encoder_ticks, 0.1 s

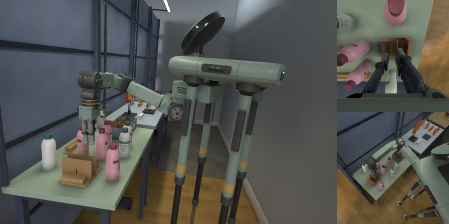R joints -18 109 -81 100 -69 96 -86, 381 462 170, 0 -1 -100, -45 89 -1, 19. Torso joints 608. Base. Camera -289 957 517, 51 -83 -25, -84 -54 9
1839,3291,1128,3184,1262,3137,1066,19,608,0,0,2048

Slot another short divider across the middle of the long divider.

1819,3268,1097,3186,1230,3106,1075,19,608,0,0,2048
